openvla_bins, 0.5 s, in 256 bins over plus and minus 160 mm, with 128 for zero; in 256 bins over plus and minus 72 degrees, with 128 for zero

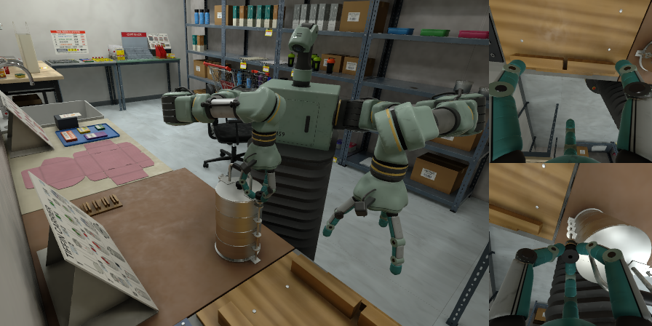R 42 83 777, -3 90 43, -51 -38 77, 22, tips 0 -18 146, 16 9 146, -17 10 146. L 255 155 597, -4 90 44, -97 -15 21, 142, tips 0 81 147, 70 -40 146, -70 -41 146. Base. Camera 1499, 4 -90 -43

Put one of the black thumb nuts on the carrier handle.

128 128 128 127 148 138 12 128 124 130 132 131 131 123 131 131 128 128 128 128 128 128 254 128 128 128 128 128 128 128 128 128 128 128 128
